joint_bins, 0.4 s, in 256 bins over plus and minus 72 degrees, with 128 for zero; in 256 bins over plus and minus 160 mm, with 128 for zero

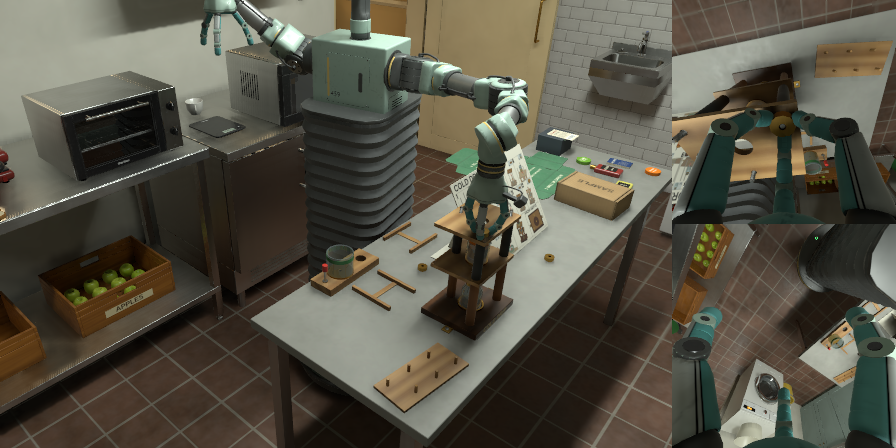R joints -29 134 68 100 -97 136 91, 364 -268 607, 0 0 -100, 0 100 0, 142, tips 0 -82 147, 71 41 147, -71 41 147. L joints 102 68 -104 62 -120 110 -32, 478 606 303, -1 0 -100, 98 18 -1, 23, tips 0 19 146, 18 -12 146, -16 -8 146. Torso joints 486. Base. Camera 1632 942 1001, -72 -47 -51, -54 84 -1

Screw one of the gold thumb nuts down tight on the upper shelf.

128 128 128 128 128 128 128 255 128 128 128 128 128 128 128 128 128 132 128 122 129 131 125 51 14 128 128 128 128 128 128 129 127 128 128 128 128 128
